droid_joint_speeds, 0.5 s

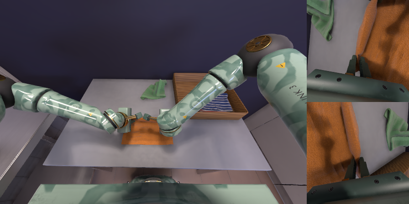R joints 107 6 -136 120 -160 76 24, 421 -49 830, 51 3 -86, 86 0 51, 13. L joints 93 37 -124 127 45 -72 42, 428 114 829, 50 -20 -84, -86 0 -51, 12. Torso joints 307. Base. Head 0 52. Camera 153 0 1336, 62 0 -79, 0 -100 0

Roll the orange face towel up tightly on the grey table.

[0.01, 0.01, 0.02, 0.03, 0.05, 0.00, -0.02, 0.77, 0.02, 0.01, 0.00, 0.03, 0.05, 0.00, -0.01, 0.76, 0.000, 0.000, 0.000, 0.000, 0.00, 0.00]
